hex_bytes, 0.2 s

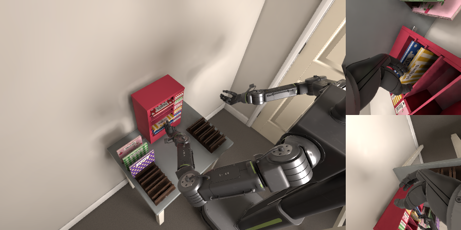R 344 844 813, -91 -14 39, -10 99 11, 29, tips 13 18 105, 20 61 106, 5 60 105, -8 33 55, -18 32 50. L 0 900 618, -36 -15 92, 11 -99 -12, 29, tips 13 -19 104, 20 -60 105, 5 -60 105, -9 -33 55, -18 -32 50. Base. Camera 1076, 3 80 60, 100 -4 0

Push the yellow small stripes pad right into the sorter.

800800800800800800A2B80080080080080080080080080080080080080080080080D7F5825800800800A33800800800800800800800800800800800800800800800800800800
